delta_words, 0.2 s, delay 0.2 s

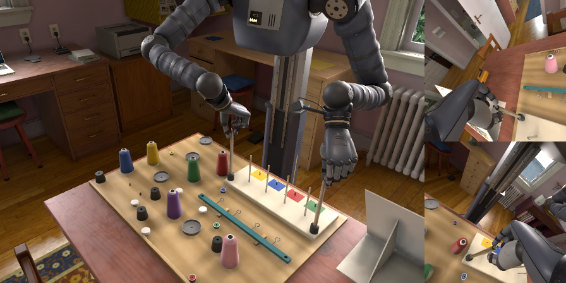R 63 526 915, 0 100 0, 77 0 63, 7, tips 15 31 125, 15 63 126, 6 44 74, -10 41 66, -22 40 59. L 293 525 666, -1 100 0, 8 0 100, 8, tips 15 -30 124, 15 -63 126, 6 -43 74, -10 -40 66, -21 -39 60. Base. Camera 746, 0 52 85, 100 1 0

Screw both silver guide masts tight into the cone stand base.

R right 0 ccw 39 tipleft 1 close 7t500506500i501494500m500500500r500500500l500500500 L left 2 down 1 away 1 ccw 39 close 7t501495500i501506500m500500500r500500500l500500500 B500500500
